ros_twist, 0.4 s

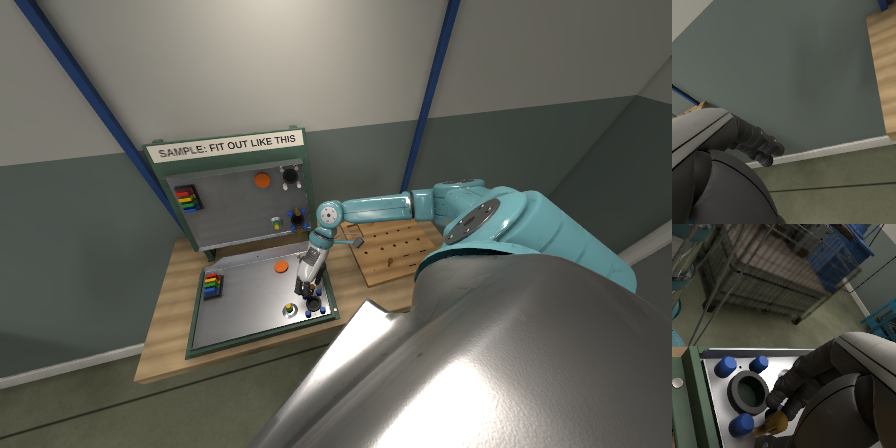R 336 -258 55, 2 3 -100, -6 100 3, 23, tips 15 28 124, 24 66 125, 6 66 125. L 362 302 255, 0 0 -100, -100 0 0, 96, tips 15 12 123, 21 -106 124, 4 -106 125. Base. Head -50 46. Camera 84 -62 633, 45 -53 -72, -76 -65 0

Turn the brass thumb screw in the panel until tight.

right_twist: {linear: {x: 0.004, y: 0.000, z: 0.002}, angular: {x: -0.02, y: -0.06, z: 1.85}}
right_gripper: {position: 0.023}
right_thumb: {thumb_x: 0.000, thumb_y: 0.000, thumb_z: 0.000}
right_index: {index_x: 0.000, index_y: 0.000, index_z: 0.000}
right_middle: {middle_x: 0.000, middle_y: 0.000, middle_z: 0.000}
left_twist: {linear: {x: 0.000, y: 0.000, z: 0.000}, angular: {x: 0.00, y: 0.00, z: 0.00}}
left_gripper: {position: 0.096}
left_thumb: {thumb_x: 0.000, thumb_y: 0.000, thumb_z: 0.000}
left_index: {index_x: 0.000, index_y: 0.000, index_z: 0.000}
left_middle: {middle_x: 0.000, middle_y: 0.000, middle_z: 0.000}
cmd_vel: {linear: {x: 0.000, y: 0.000}, angular: {z: 0.000}}
head: {pan: 0.00, tilt: 0.00}
